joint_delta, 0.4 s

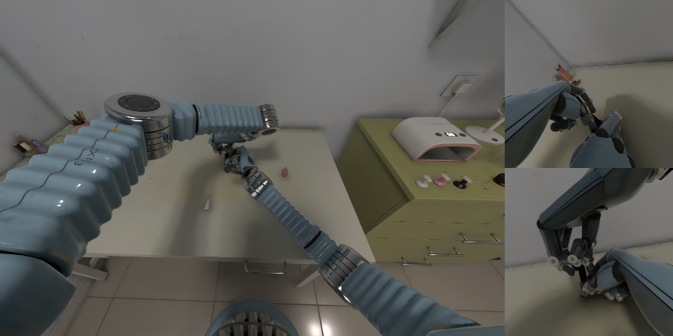R joints 35 9 -35 87 -11 -39 91, 637 112 23, 19 75 -64, 98 -18 8, 0, tips 18 73 128, 17 108 128, 7 65 80, -9 64 58, -22 62 51. L joints 92 26 -89 68 55 -104 129, 638 118 70, 0 0 -100, -38 -93 0, 25, tips 16 -68 126, 26 -110 128, 7 -110 127, -9 -63 72, -20 -61 63. Torso joints 305. Camera 154 2 510, 67 2 -74, 3 -100 0

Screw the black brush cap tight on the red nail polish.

R501500500498501500500500t500518494i503478495m501500496r500500500l501500500 L500499500499500500500485t500494500i500510500m500509500r500500500l501500500
